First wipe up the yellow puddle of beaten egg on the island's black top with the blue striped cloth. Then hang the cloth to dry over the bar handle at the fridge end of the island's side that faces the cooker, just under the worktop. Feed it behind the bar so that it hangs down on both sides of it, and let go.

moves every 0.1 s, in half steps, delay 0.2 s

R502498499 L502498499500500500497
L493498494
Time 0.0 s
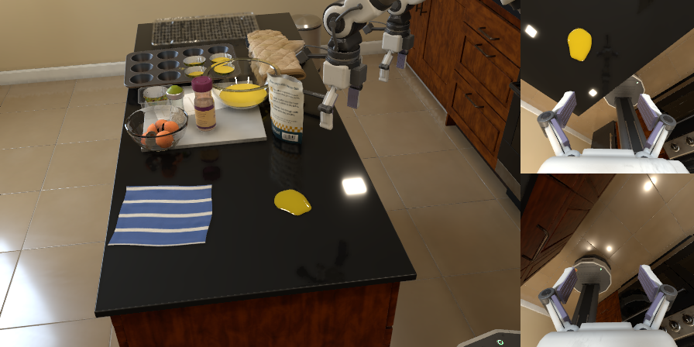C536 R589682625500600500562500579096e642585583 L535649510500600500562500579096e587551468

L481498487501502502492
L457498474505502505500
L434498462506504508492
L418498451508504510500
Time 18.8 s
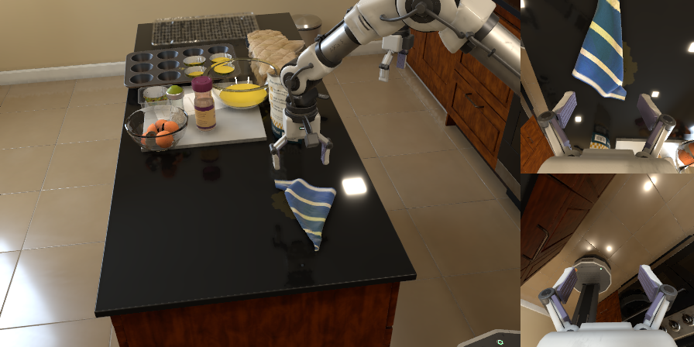C536 R589682625500600500562500579096e642585583 L514677506500600500401500488096e564572470

L515534491500508500500
L520552489500514500500
L520560489500514500500
L515556491499510502500
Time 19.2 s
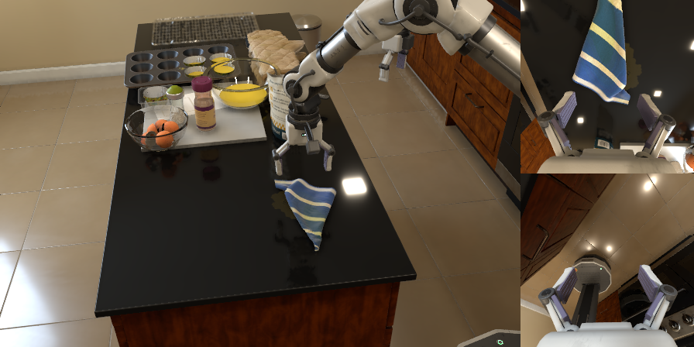C536 R589682625500600500562500579096e642585583 L516682505500600500400500492096e563573470

L510550494
L506542500
L504534501502500501500
L502524499
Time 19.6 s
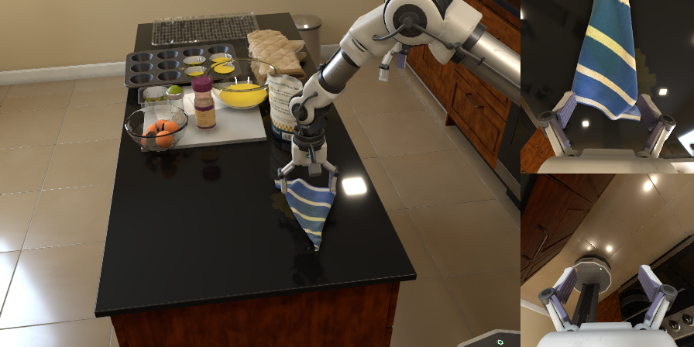C536 R589682625500600500562500579096e642585583 L518694504500600499400500498096e561579473

L502510499500500500490
L502496501500500500490
L501488502500500500490
L501488502500500500490
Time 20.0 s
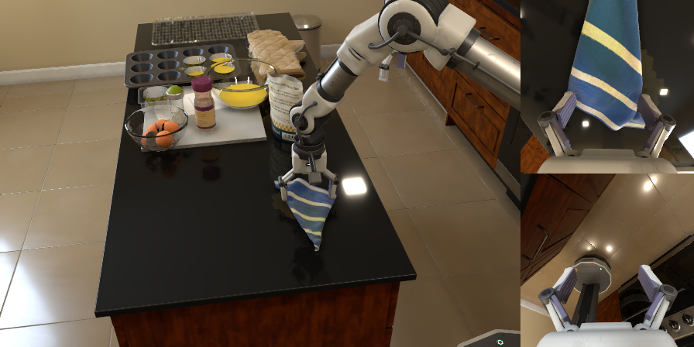C536 R589682625500600500562500579096e642585583 L518697504500600500400500498087e559582474

L501488504500500500490
L503490505499500502490
L503492505499500502490
L503494505500500500490
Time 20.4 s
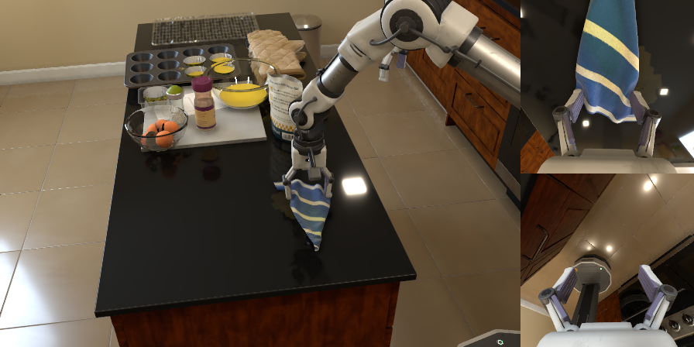C536 R589682625500600500562500579096e642585583 L518696505500600500400500498067e560581474

L501496504500500500490
L501500502500500500490
L501500502502500501490
L502498501502500501490
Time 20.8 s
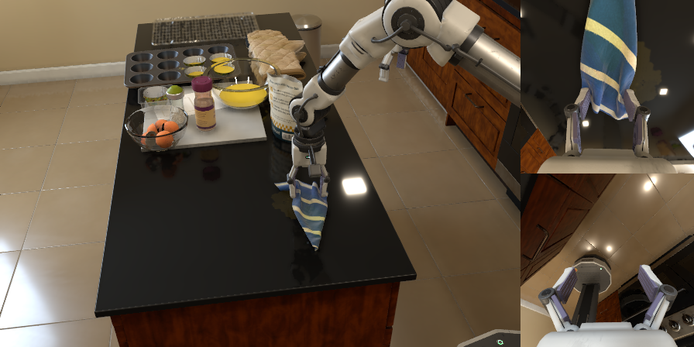C536 R589682625500600500562500579096e642585583 L518695506500600500400500498053e561581475

L502498499500500500490
L502500499500500500490
L502500499500500500490
L502502499500500500490
